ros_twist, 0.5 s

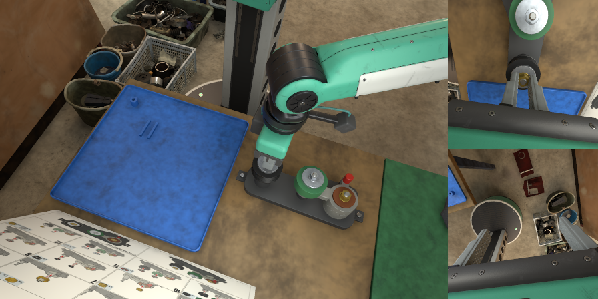R 398 -380 1161, 0 0 -100, 0 -100 0, 110. L 502 279 953, 0 0 -100, 100 5 0, 16. Camera 822 317 1472, -48 -20 -85, -44 89 4

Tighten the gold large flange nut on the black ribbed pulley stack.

right_twist: {linear: {x: 0.000, y: 0.000, z: 0.000}, angular: {x: 0.00, y: 0.00, z: 0.00}}
right_gripper: {position: 0.110}
left_twist: {linear: {x: 0.001, y: 0.001, z: 0.000}, angular: {x: 0.00, y: 0.00, z: -2.01}}
left_gripper: {position: 0.000}
